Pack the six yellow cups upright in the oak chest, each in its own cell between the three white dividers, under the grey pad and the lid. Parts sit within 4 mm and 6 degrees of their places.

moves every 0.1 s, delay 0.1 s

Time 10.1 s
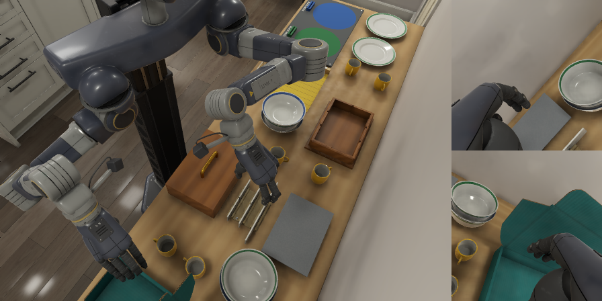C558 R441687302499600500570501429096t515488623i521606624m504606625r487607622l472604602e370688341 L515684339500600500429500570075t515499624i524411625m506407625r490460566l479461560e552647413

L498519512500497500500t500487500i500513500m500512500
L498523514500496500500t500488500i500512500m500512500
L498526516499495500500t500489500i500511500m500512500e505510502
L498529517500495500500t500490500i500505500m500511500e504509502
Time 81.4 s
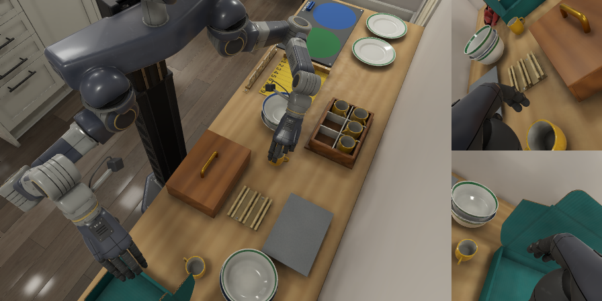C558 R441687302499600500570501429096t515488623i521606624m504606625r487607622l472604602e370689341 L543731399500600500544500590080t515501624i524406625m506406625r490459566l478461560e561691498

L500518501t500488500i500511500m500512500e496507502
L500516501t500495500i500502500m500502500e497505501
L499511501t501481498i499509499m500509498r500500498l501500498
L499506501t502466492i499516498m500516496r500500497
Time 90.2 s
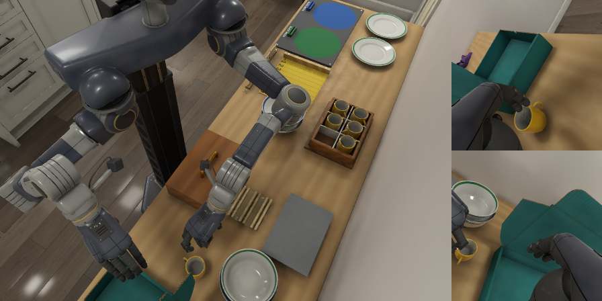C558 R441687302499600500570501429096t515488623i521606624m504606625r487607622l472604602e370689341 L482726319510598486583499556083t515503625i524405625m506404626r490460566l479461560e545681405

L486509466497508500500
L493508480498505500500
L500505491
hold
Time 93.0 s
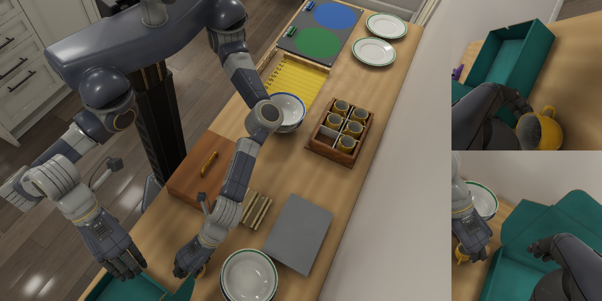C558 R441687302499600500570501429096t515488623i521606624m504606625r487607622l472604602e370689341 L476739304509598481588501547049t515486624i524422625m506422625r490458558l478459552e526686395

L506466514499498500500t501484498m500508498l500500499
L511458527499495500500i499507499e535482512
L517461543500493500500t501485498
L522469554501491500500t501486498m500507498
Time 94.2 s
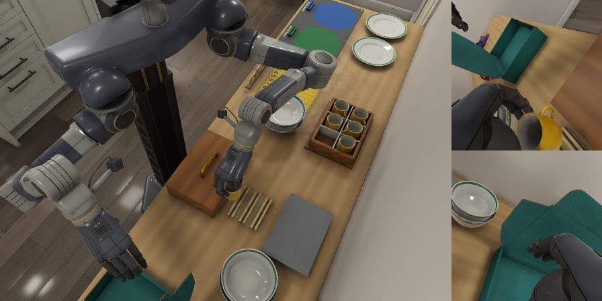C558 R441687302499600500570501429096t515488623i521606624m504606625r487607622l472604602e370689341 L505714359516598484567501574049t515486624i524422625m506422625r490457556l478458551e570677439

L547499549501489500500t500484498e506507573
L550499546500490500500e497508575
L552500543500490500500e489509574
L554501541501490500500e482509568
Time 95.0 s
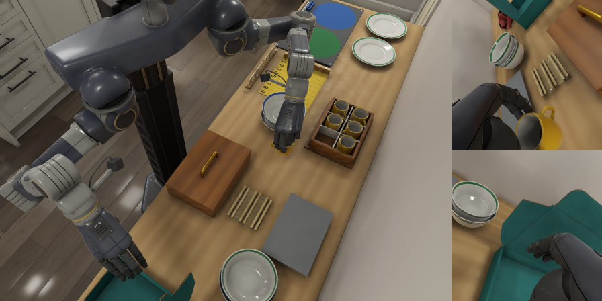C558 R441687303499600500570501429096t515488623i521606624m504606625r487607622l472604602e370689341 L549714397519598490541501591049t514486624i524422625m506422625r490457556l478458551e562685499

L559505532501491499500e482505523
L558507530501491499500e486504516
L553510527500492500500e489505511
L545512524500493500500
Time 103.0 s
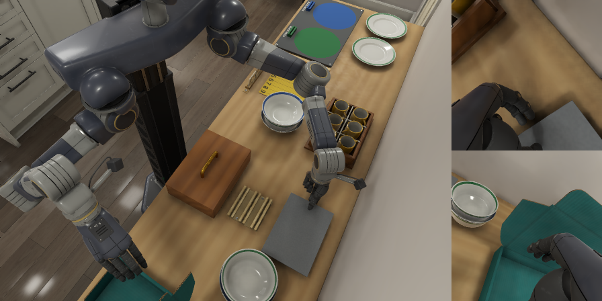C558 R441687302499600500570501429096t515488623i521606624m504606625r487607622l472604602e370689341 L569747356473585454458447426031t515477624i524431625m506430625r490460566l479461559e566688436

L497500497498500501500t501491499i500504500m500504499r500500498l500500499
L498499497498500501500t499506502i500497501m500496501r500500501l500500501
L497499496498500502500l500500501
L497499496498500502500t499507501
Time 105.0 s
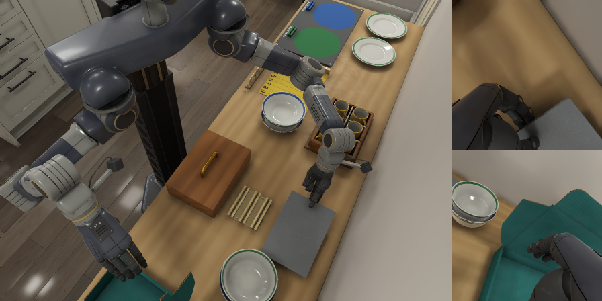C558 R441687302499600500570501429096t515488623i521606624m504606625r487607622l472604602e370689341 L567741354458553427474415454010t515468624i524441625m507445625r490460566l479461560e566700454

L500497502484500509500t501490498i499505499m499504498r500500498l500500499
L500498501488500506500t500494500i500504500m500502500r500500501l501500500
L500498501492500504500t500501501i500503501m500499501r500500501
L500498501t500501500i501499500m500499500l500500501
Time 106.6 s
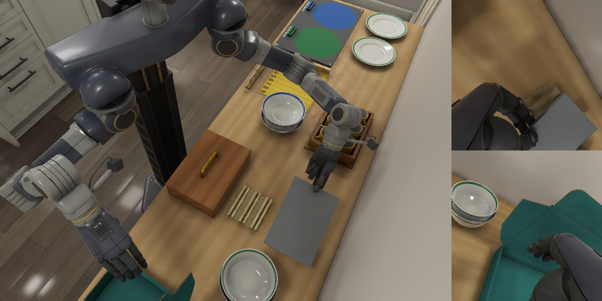C558 R441687302499600500570501429096t515488623i521606624m504606625r487607622l472604602e370689341 L568724361453527416486404477000t516461624i523445624m506449625r491460558l479460553e563705469

L502482564500501498500i500506498r499499499l500499499e486503546
L505487565500501498500e482504545
L509489565500501498500e479503542
L514491563500502498500r500499499e479501537
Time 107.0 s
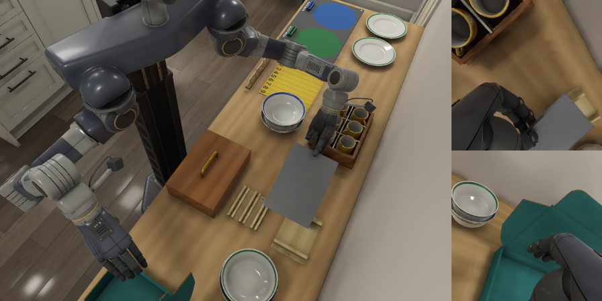C558 R441687303499600500570501429096t515488623i521606624m504606625r487607622l472604602e370689341 L570715391453529416482404477000t516461624i524446624m506449625r490459557l478459551e555706493

L520494562499502498500e480499533
L526496560499502497500e483495528
L533496557500501497500e489490523
L538497553500501497500e496478522
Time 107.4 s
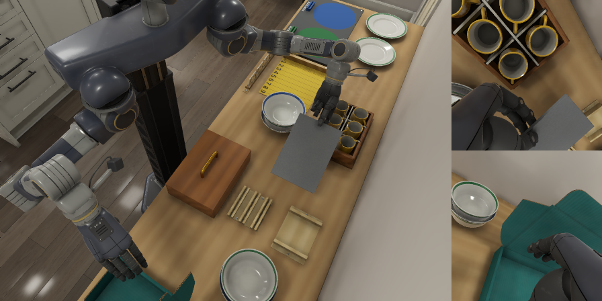C558 R441687303499600500570501429096t515488623i521606624m504606625r487607622l472604602e370689341 L577713414453530417478405478000t516462624i524446624m506449625r490458556l478459551e549706503

L543498549499501497500e502475517
L547499545499501497500e508477507
L550500541499501497500e514479498
L549501537e518479492
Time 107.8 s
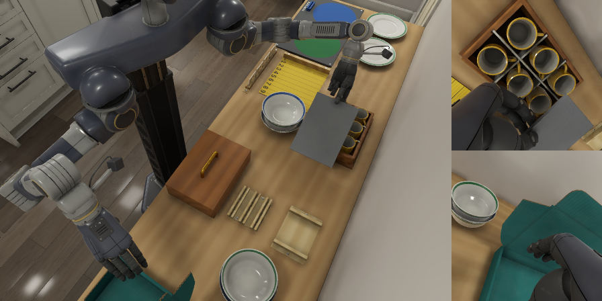C558 R441687303499600500570501429096t515488623i521606624m504606625r487607622l472604602e370689341 L596712436453531417474406479000t516462624i524446624m506449625r490458556l478459551e549696510

L545502532500500498500e520479488
L536504524500500497500e517483487
L524506515e511489489
L513505508500500499500
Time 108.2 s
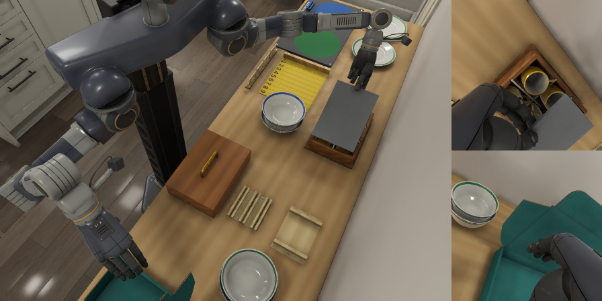C558 R442687303499600500570501429096t515488623i521606624m504606625r487607622l472604602e370689341 L617713451453532418470406481000t516462624i524446624m506449625r490458556l478459551e558687505

hold
L500500500
hold
hold
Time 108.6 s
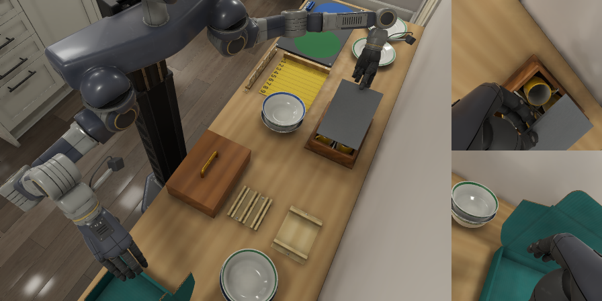C558 R442687303499600500570501429096t515488623i521606624m504606625r487607622l472604602e370689341 L619714452453532418470407481000t516462624i524446624m506449625r490458556l478459551e559686504

hold
Lt499485494r500499499
L498499499
hold
hold
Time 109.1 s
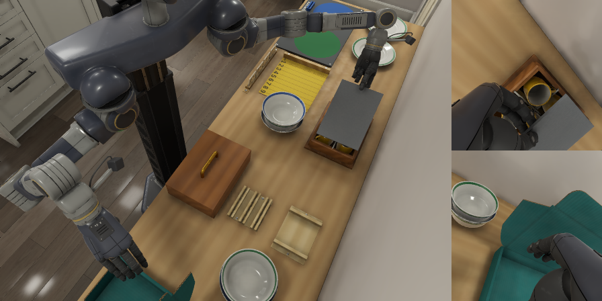C558 R442687303499600500570501429096t515488623i521606624m504606625r487607622l472604602e370689341 L619715452453532418470407480000t515462624i524446624m506449625r490457556l478459551e559686504

hold
L499502501498500500500
L500504501497501501500
L500505501496501502500
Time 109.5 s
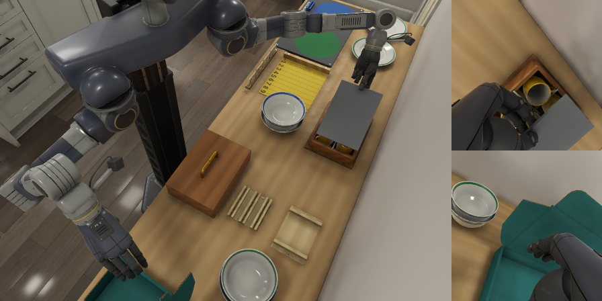C558 R442687303499600500570501429096t515488623i521606624m504606625r487607622l472604602e370689341 L619716452453530417471406483000t515462624i524446624m506449625r490457556l478459551e559687503

L500505501496501502500
L499506501497500502500
L499506501497500502500
L499507502497501502500
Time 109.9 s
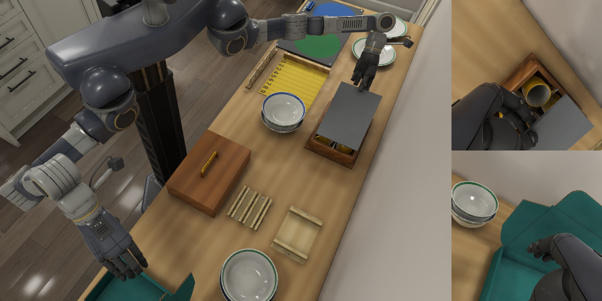C558 R442687303499600500570501429096t515488623i521606624m504606625r487607622l472604602e370689341 L619718452451525416473405487000t515462624i524446624m506449625r490457556l478459551e559688502

L500508501497501502500
L500509501
L499508500
L499505501
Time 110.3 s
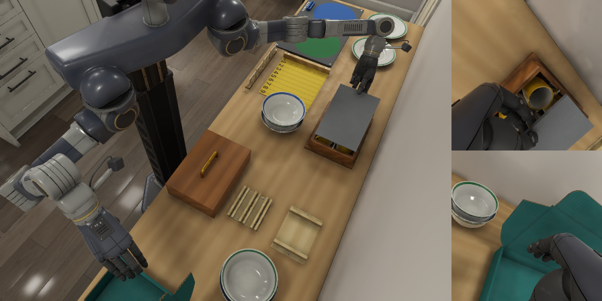C558 R442687303499600500570501429096t515488623i521606624m504606625r487607622l472604602e370689341 L620721452450521416475404491000t515462624i524446624m506449625r490457556l478459551e560689500

hold
hold
hold
L499498500t499492498i499503499m500504498
L499498499500501500500t500501500i500501500m500501500
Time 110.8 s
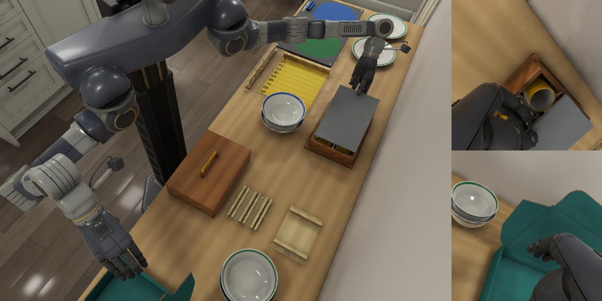C558 R442687303499600500570501429096t515488623i521606624m504606625r487607622l472604602e370689341 L620722452450521416475404491000t515462624i524446624m506449625r490457556l478459551e560690500

L499500500503508499500t500501500i500498500m500498500
L500503500507516496500t500502500i500497500m500497500
L502503500511520492500t500503500i500496500m500496500
L502504501513520489500t500507500i500492501m500489500r500501502l500501502
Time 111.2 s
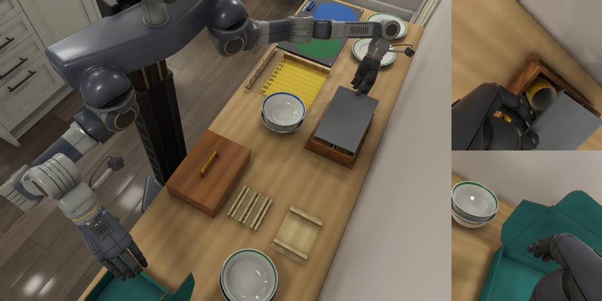C558 R442687303499600500570501429096t515488623i521606624m504606625r487607622l472604602e370689341 L619724453438529427470405488005t515464625i524443625m506446625r490457556l478459551e564686496

L499504501516519485500t500510500i500487501m500485500r500503503l501503503
L497504500518519483500r500502506l500501505e498491509
L497505500519518483500t500505500r500501504l500501503
L498508499519515484500i500498500l500500502
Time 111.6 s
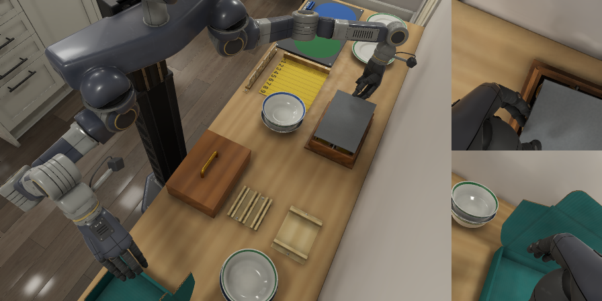C558 R441687303499600500570501429096t515488623i521606624m504606625r487607622l472604602e370689341 L619727454431562462442422477029t515474624i524430626m506431625r490460561l478461556e565680495

L497510498514509485500i500499500r500500502l501500502
L496509499509503486500
L496508500505500489500r500500502
L496506500502500492500r500500502l500500502
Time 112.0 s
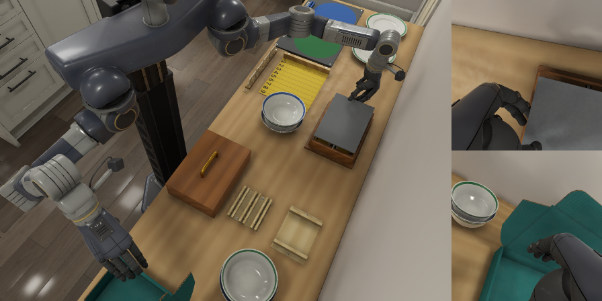C558 R442687302499600500570501429096t515488623i521606624m504606625r487607622l472604602e370689341 L619732454442579478427438471031t515475625i524429626m506431625r490460563l479461557e563681499

L498504502501500495500r500500502
L501502505501500496500r500500502
L504498508501500496500
L504494510502499496500
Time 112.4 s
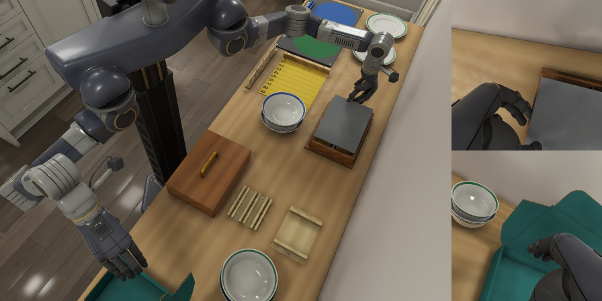C558 R442687303499600500570501429096t515488623i521606624m504606625r487607622l472604602e370689341 L619733456449584480422446470031t515475625i524429626m506431625r490460566l479461559e560683503

L503486509502499496500i500502500e498490506
L502479506501500495500e499487506
L501480504501500496500
L500485503501500497500
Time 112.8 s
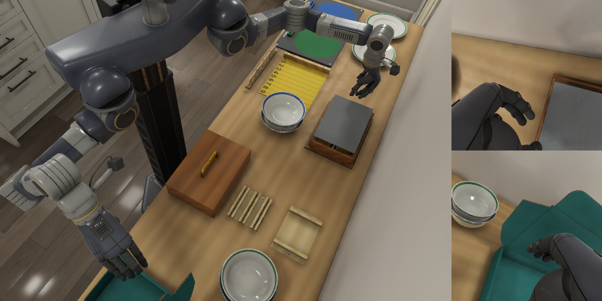C558 R442687303499600500570501429096t515488623i521606624m504606625r487607622l472604602e370689341 L621727458455587482419451468030t515475625i524431626m506431625r490460566l479461559e559679506

L500491502
hold
hold
hold
L492499493501502499500
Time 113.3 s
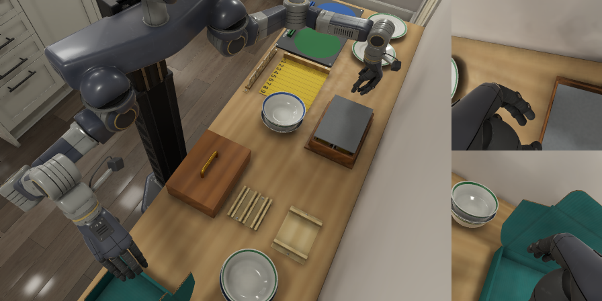C558 R442687303499600500570501429096t515488623i521606624m504606625r487607622l472604602e370689341 L621724459456588483418453468030t515475625i524431626m506431625r490460566l479461559e559678506

L484498485501505498500
L475497475501508496500
L466496466501510495500e499501501
L459495459501512494500e501499499
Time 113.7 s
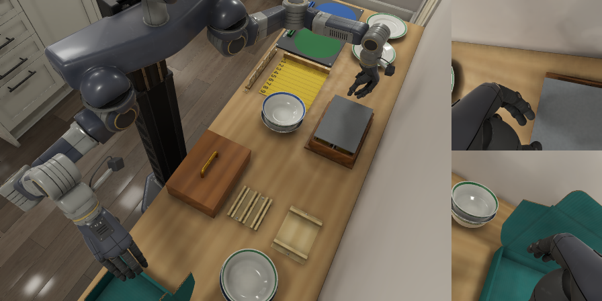C558 R442687303499600500570501429096t515488623i521606624m504606625r487607622l472604602e370689341 L615724453458590487414456473030t515475625i524431626m506431625r490460566l479461559e558679507

L456494455501514494500e505498494
L454494453501515494500e509500488
L453495453501515494500e512500483
L454496454500514494500e514500478
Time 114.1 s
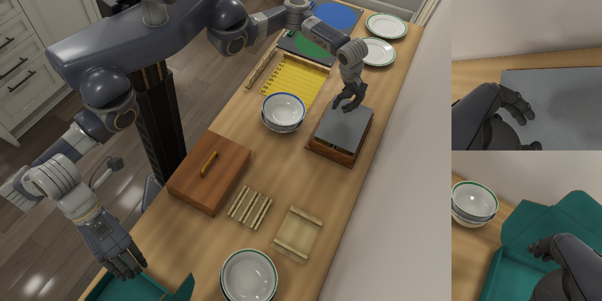C558 R441687303499600500570501429096t515488623i521606624m504606625r487607622l472604602e370689341 L597722434465594497407465491030t515475625i524431626m506431625r490460566l479461559e560678505

L454495454499514493500e516498472
L454495454499514493500e518497465
L454495455499515494500e518495458
L454495455499515494500e517494451
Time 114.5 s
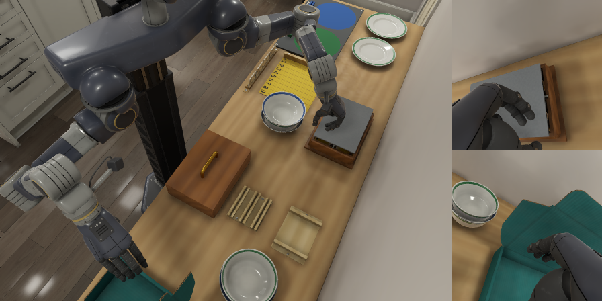C558 R441687303499600500570501429096t515488623i521606624m504606625r487607622l472604602e370689341 L577720413476597503404476511030t515475625i524431626m506431625r490460566l479461559e567677493

L454495454498514494500e515492445
L454495455497514494500e510493441
L454495455497514494500e506493440
L454495455497515494500e500495438
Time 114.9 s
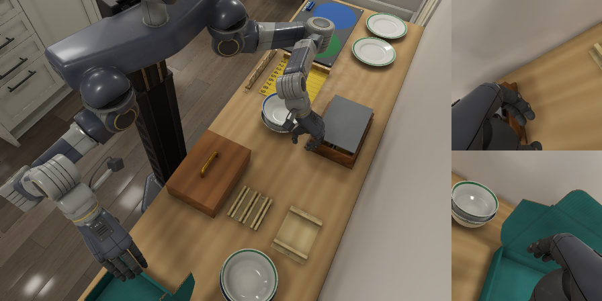C558 R441687302499600500570501429096t515488623i521606624m504606625r487607622l472604602e370689341 L558718393486599505407485533030t515475625i524431626m506431625r490460566l479461559e573674470

L455495456497514494500e495495439
L458496460497513495500e490495444
L464496466496512496500e487494454
L474497476497508497500e491496470
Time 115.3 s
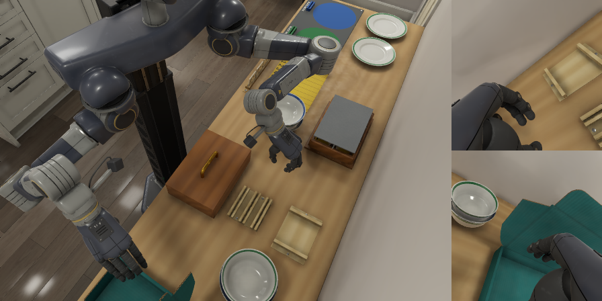C558 R441687302499600500570501429096t515488623i521606624m504606625r487607622l472604602e370689341 L539717373496600503415495552030t515475625i524431626m506431625r490460566l479461559e571671443

L483498485498505498500
L492499494
L498500500499501500500
hold
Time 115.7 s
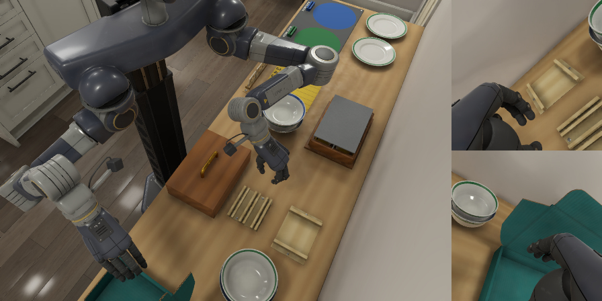C558 R441687302499600500570501429096t515488623i521606624m504606625r487607622l472604602e370689341 L531716365500600501420500559030t515475625i524431626m506431625r490460566l479461559e568670433

hold
hold
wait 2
L501499503
hold
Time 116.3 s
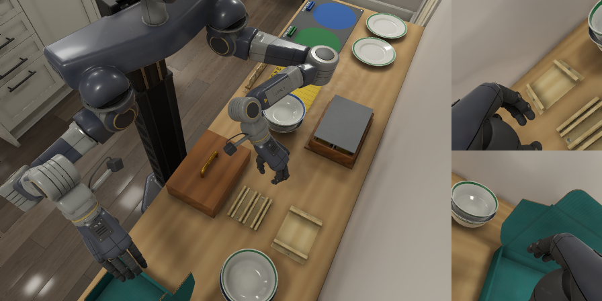C558 R441687302499600500570501429096t515488623i521606624m504606625r487607622l472604602e370689341 L531716365500600500420500560030t515475625i524431626m506431625r490460566l479461559e568670433

hold
hold
B499500500
B492498502
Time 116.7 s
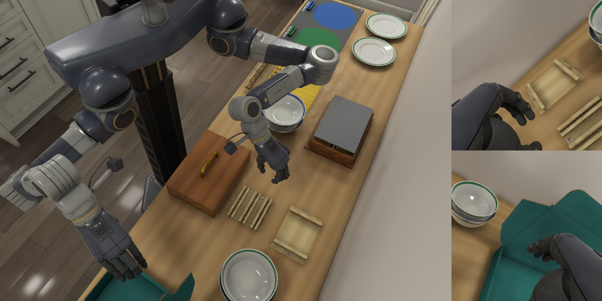C558 R441687302499600500570501429096t515488623i521606624m504606625r487607622l472604602e370689341 L531716365500600500420500560030t515475625i524431626m506431625r490460566l479461559e568670434

B478494505
B463490509
B453487511
B447486512
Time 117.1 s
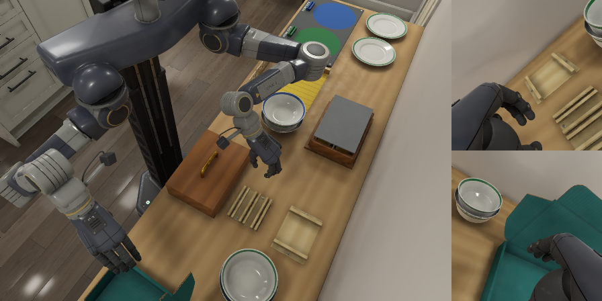C558 R432687310499600500572501430096t515488623i521606624m504606625r487607622l472604602e360689347 L521716375500600500418500558030t515475625i524431626m506431625r490460566l479461559e556670444

B447486512
B453487511
B465490509
B479494506
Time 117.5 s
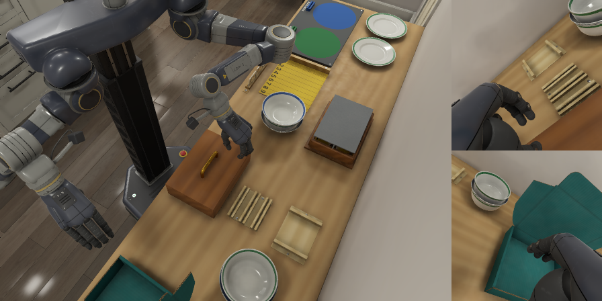C558 R418687320500600500574500432096t515488623i521606624m504606625r487607622l472604602e347689353 L504715387500600500417500555030t515475625i524431626m506431625r490460566l479461559e540670456

hold
hold
hold
hold
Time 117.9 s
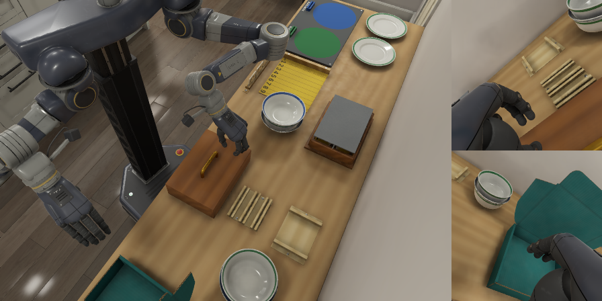C558 R417687321499600500574501433096t515488623i521606624m504606625r487607622l472604602e344689355 L503716389500600500416500555030t515475625i524431626m506431625r490460566l479461559e536670460

hold
hold
hold
hold
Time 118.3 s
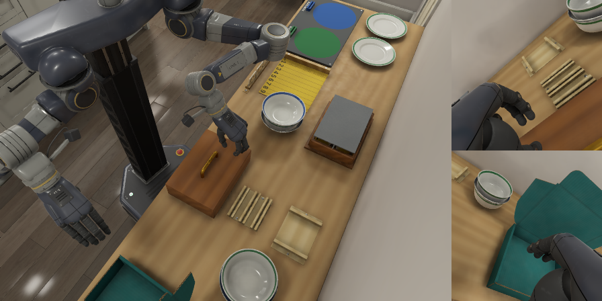C558 R416687321499600500574500433096t515488623i521606624m504606625r487607622l472604602e344689355 L502715389500600500416500555030t515475625i524431626m506431625r490460566l479461559e536670459

hold
hold
Lt500501500i500499500
Lt500506501i500493502m500497501r500501502l500500501
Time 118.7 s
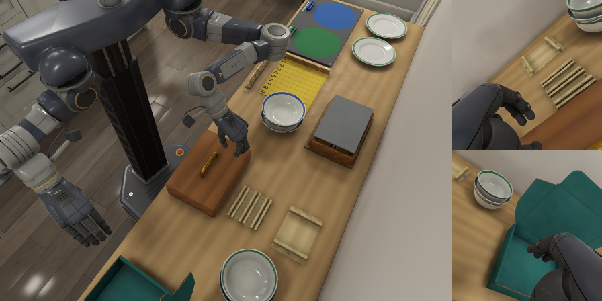C558 R417687321499600500574501433096t515488623i521606624m504606625r487607622l472604602e344689355 L503716389500600500416500555030t515475625i524431626m506431625r490460566l479461559e536670459

Lt499518502i499480502m500486502r499501519l501502509
Lt500528500i498474500m499474501r498483545l500497531
Lt500529497i497476497m498470499r497446551l496469546
Li498483497m498478498r499442533l492436531
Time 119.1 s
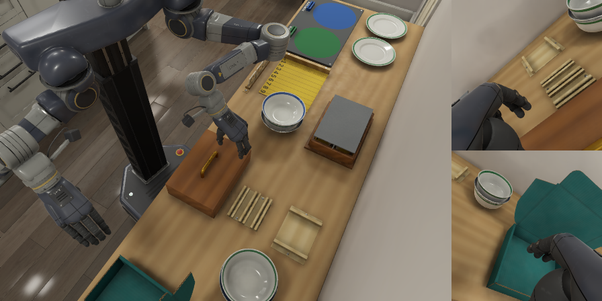C558 R417687321499600500574501433096t515488623i521606624m504606625r487607622l472604602e344689355 L503716389500600500416500555075t515498626i522407627m506410627r489453603l478462584e536670459

Lr500458508l494446511
Lr500479498l497471495
Ll500489495
L499499501t500494501i500504501m500502500r500500499l499498499
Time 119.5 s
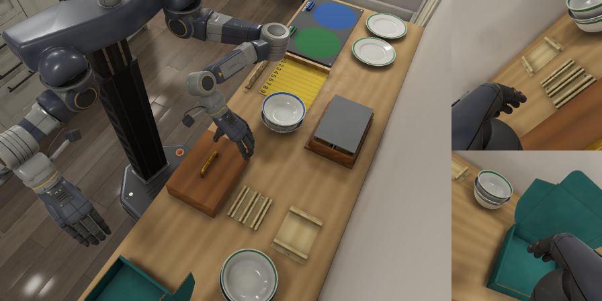C558 R417687321499600500574501433096t515488623i521606624m504606625r487607622l472604602e344689355 L503716389500600500416500555096t515512623i521395624m504394626r488395622l473399604e536670459

L492500499t500484501i500515501m500511500r500511500l500505503
L483501495t500485501i500515501m500511500r500512500
L470502490500501500500t500488500i500512500m500511500r500512500l500506503e488495471
L461502486i500511500m500512500r500512500l500509503e482485462
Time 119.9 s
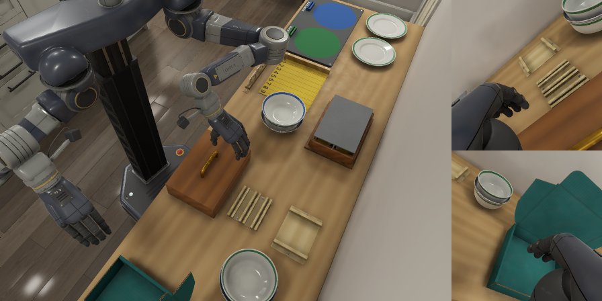C558 R417687321499600500574501433096t515488623i521606624m504606625r487607622l472604602e344689355 L495716386500600500417500555072t515495624i521411625m504406625r488408622l472404607e533670452

L465502488t500493500i500505500m500512500r500510500l500510502e482487466
L474501492i500504500m500505500r500505500l500508501e485491476
L486500497t500499500i501500500r500502500l500504500e491493487
Lt500496500i500503500m500501500
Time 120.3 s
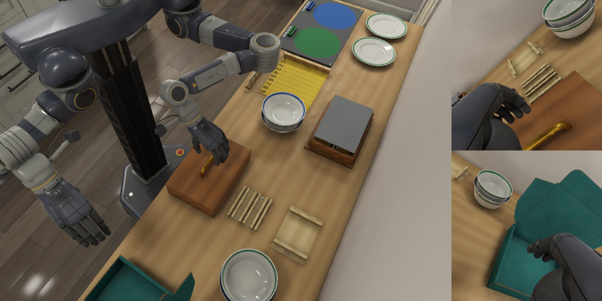C558 R417687320499600500574501433096t515488623i521606624m504606625r487607622l472604602e344689355 L484717382500600500417500555058t515489624i521417625m504416626r488417622l472415609e527666442

Lt500499500i500501500
Lt500496500i500502500
L500500501t500498500i500502500m500503500r500502500l500503500
L500503501t500496500i500505500m500505500r500505500l500506500
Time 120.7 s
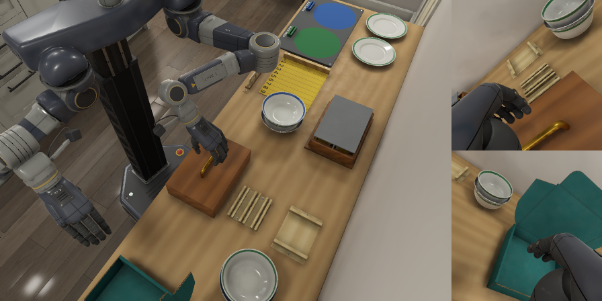C558 R417687321499600500574501433096t515488623i521606624m504606625r487607622l472604602e344689355 L484717382500600500417500555054t515487624i521419626m504417626r488418622l472416609e526665441

L500506501t500496500i500505500m500505500l500506500
L500509501t500496500i500505500m500506500r500505500l500506500
L500512502499501500500t500496500i500505500m500506500r500505500l500506500
L500514502t500496500i500505500m500506500r500505500l500506500
